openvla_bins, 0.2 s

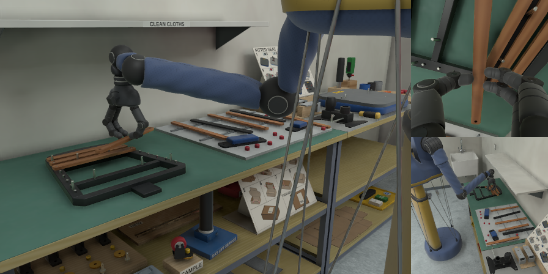R -262 2 1275, 0 96 28, -91 -12 41, 18, tips 0 -23 159, 15 18 161, -15 18 160. Base. Camera 1199, 0 -96 -28

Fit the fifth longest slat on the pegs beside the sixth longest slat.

110 135 105 129 156 135 6 128 128 128 128 128 128 128 128 128 128 128 128
